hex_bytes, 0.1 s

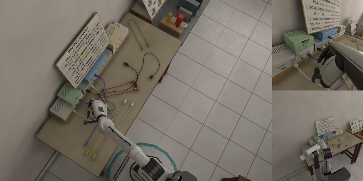R -221 1890 514, -47 87 11, 8 -9 99, 10, tips 24 44 155, 25 89 157, 9 62 105, -14 57 94, -30 55 84. Base. Camera 1973, 5 94 33, 100 -6 0

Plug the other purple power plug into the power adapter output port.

8037967FA85380977EEDE800800800800800800800800800800800800800800800800800800
